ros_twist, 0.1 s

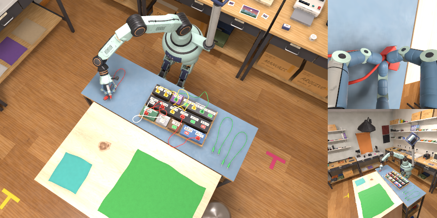R 599 -195 17, 44 50 -75, 90 -29 33, 8, tips 0 -9 132, 14 8 131, -8 6 132. Base. Camera 1081 503 1626, -34 -18 -92, -52 85 2

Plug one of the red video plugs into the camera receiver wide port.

twist: {linear: {x: -0.005, y: -0.006, z: 0.084}, angular: {x: 0.00, y: 0.00, z: 0.00}}
gripper: {position: 0.000}
thumb: {thumb_x: 0.000, thumb_y: 0.000, thumb_z: 0.000}
index: {index_x: 0.000, index_y: 0.000, index_z: 0.000}
middle: {middle_x: 0.000, middle_y: 0.000, middle_z: 0.000}
cmd_vel: {linear: {x: 0.000, y: 0.000}, angular: {z: 0.00}}
